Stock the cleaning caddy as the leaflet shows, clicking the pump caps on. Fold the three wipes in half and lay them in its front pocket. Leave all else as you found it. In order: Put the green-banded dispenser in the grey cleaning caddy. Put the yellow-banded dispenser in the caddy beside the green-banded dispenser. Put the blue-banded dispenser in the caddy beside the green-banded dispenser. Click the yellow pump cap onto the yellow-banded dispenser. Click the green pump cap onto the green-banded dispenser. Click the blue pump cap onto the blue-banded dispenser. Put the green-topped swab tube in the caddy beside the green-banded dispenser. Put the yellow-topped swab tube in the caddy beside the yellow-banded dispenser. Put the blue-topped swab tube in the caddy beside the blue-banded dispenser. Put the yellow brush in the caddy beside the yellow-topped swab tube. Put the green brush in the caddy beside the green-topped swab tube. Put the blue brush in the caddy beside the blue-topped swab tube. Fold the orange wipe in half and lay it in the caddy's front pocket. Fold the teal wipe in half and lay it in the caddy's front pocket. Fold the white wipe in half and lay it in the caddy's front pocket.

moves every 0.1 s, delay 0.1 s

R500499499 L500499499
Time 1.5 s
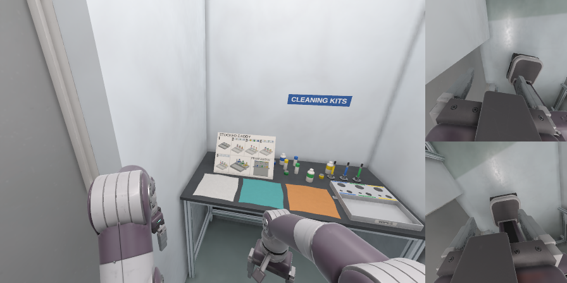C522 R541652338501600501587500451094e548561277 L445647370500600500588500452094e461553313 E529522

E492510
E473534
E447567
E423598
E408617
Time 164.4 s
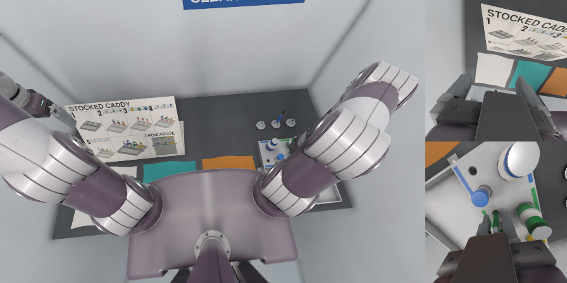C566 R589701319500600500518500598028e580575309 L373633322500600500599500510094e419539285 E494566

hold
R500492499
R500483499
R500475499
R500468499
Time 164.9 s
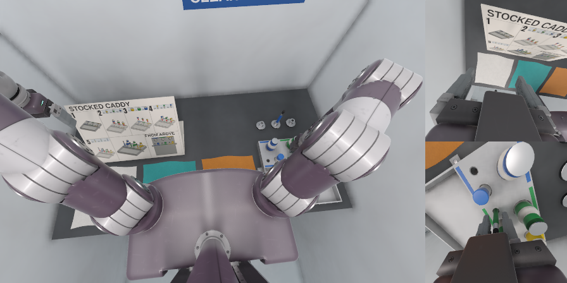C566 R589697318500600500518500598028e579571308 L373633322500600500599500510094e419539285 E494566

R500461499
R500458501
R499461505500500501500
R498469512
R497482526
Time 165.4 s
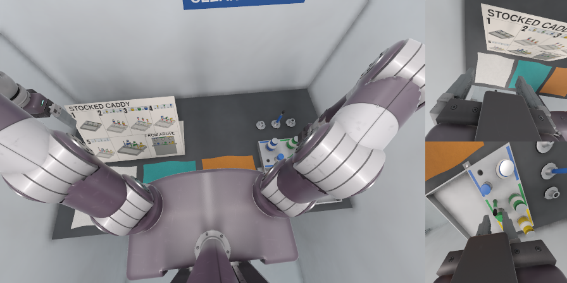C566 R589677320501600500518499598028e571555300 L373633322500600500599500510094e419539285 E494566

R495494539
R494500544
R495501545
R494500545
R494500544
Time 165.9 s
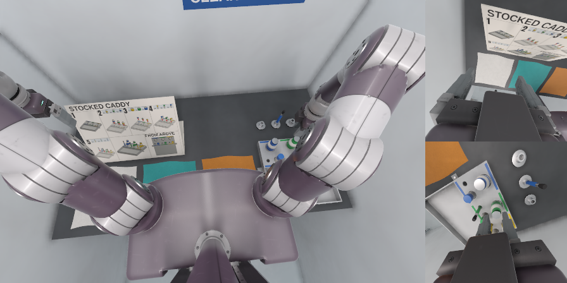C566 R587673339500600499518501598028e567556308 L373633322500600500599500510094e419539284 E494566

R494500544
R494501543502500500503
R495506537
R496511529
R498513519
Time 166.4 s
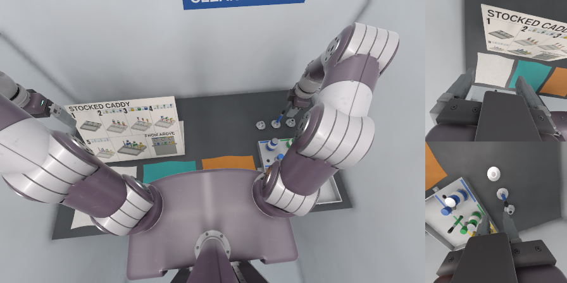C566 R584674363500600500518500598031e565564321 L373633322500600500599500510094e419539284 E494566

R499512511
R499508505
hold
hold
hold
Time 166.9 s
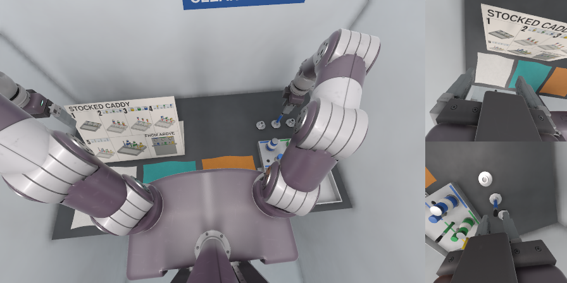C566 R583679369500600501518499598031e565569326 L373633322500600500599500510094e419538284 E494566

R501504499
R501509499
R501515499
R501520498
R500524499
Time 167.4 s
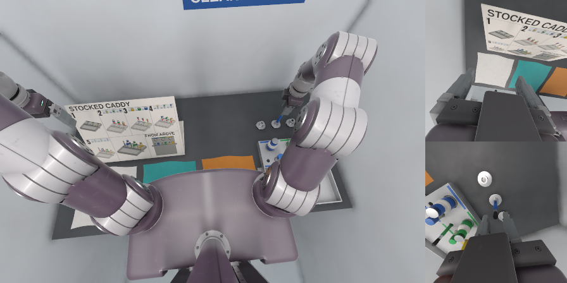C566 R583683369500600501518499598031e566572327 L373633322500600500599500510094e419539284 E494566

R500526499
R500525499
R500522498
R500516499
R500511499
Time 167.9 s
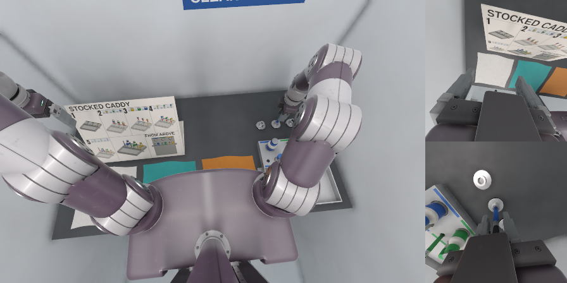C566 R583697369500600501518500598031e568582331 L373633322500600500599500510094e419539284 E494566

R500505499
R500501499
hold
hold
R501499499500499500469
hold
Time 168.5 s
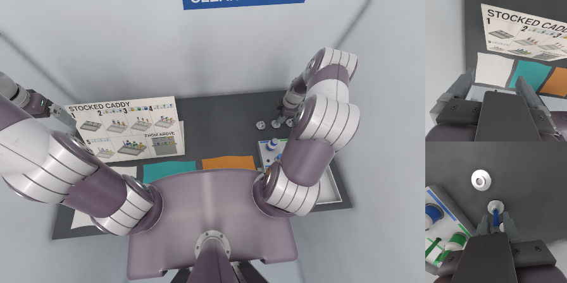C566 R583700369500600501518499598030e568585332 L373633322500600500599500510094e419539284 E494566

hold
hold
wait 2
R500494499
R500488499
R500482499
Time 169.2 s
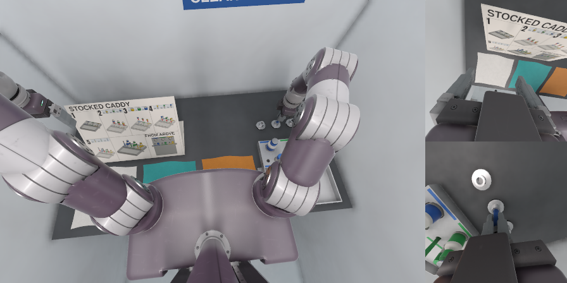C566 R583699368500600501517499599011e568584332 L373633322500600500599500510094e419538284 E494566

R500477499
R500471499
R499466498
R498462493
R497460487
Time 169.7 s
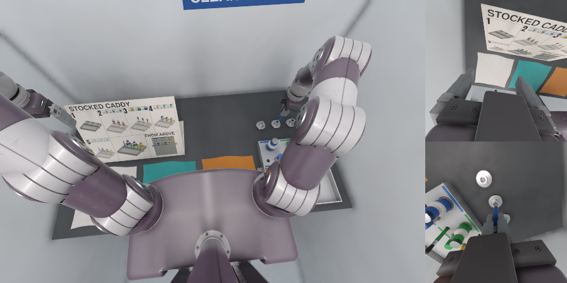C566 R583685368500600501517499599011e566573327 L373633322500600500599500510094e419539284 E494566

R494462481
R492468475
R489481466
R486494460
R484499457
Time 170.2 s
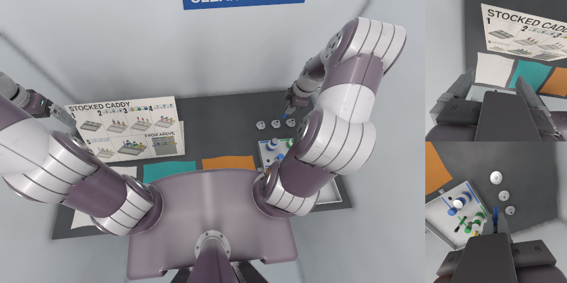C566 R579668357501600502517498599011e562557315 L373633322500600500599500510094e419539284 E494566

R484500456
R484500456
R484500456
R484500456
R485502458
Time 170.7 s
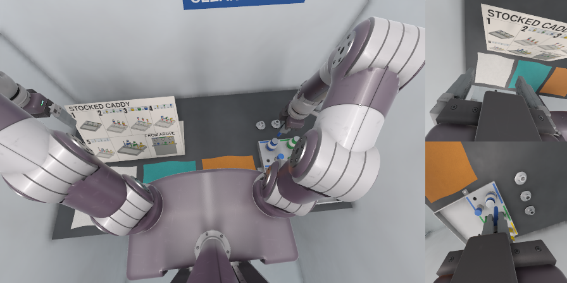C566 R570668334500600502517498599011e557549302 L373633322500600500599500510094e419539285 E494566

R488512464499501501500e500499497 Le500500499
R492523472
R496530482
R499532490499500500500
R500528495
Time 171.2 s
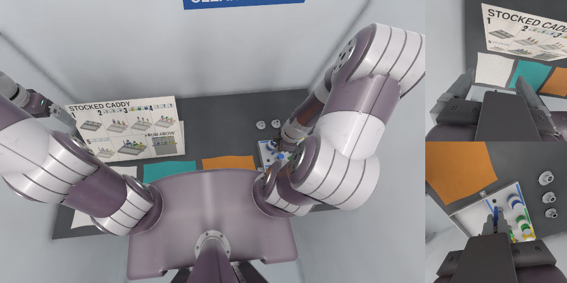C566 R564677318499600500518500598011e558552302 L373633322500600500599500510094e419539285 E494566

R500523498
R500517499
R501512499
R501506499
hold
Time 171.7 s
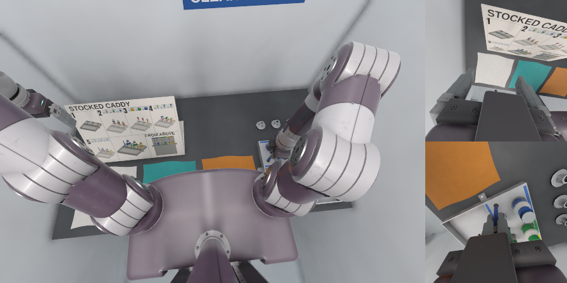C566 R564689316499600500518501598011e560563307 L373633322500600500599500510094e419539285 E494566

hold
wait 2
R501501500
R502503501
R501504500
R501503499
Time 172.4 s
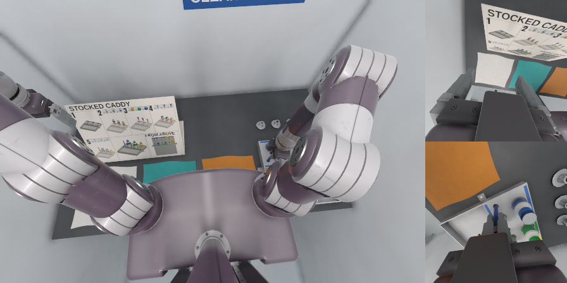C566 R565690317500600500518500598011e560564307 L373633322500600500599500510094e419539285 E494566

R501502499
R500502499
hold
hold
hold
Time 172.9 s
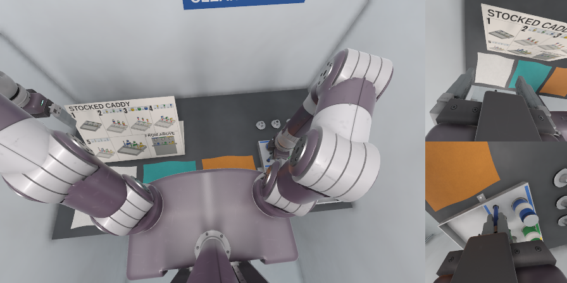C566 R564692317500600500518500598011e560565307 L373633322500600500599500510094e419539285 E494566

R501501500
R501503499
R501504499
R501504500
R500505499
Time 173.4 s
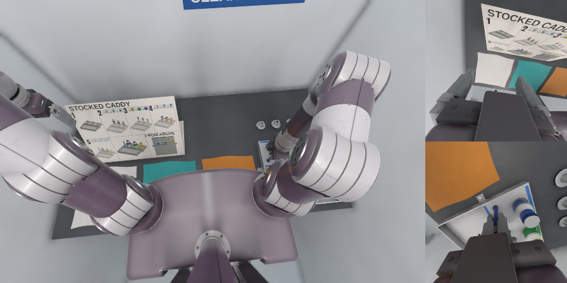C566 R565693317499600500518500598011e560567308 L373633322500600500599500510094e419539285 E494566

R500504499
R500504499
R501504499
R501505499
R500505499
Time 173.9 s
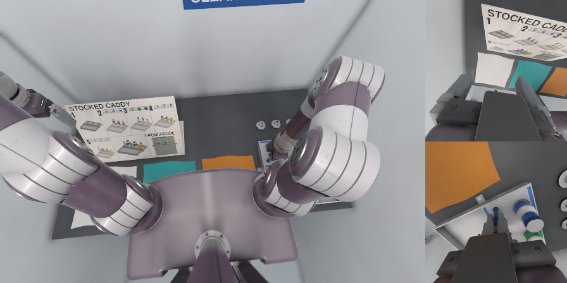C566 R565696317499600500518500598011e561569308 L373633322500600500599500510094e419539285 E494566

R500504500
R500504500
R501504499
R501504499
R500504499
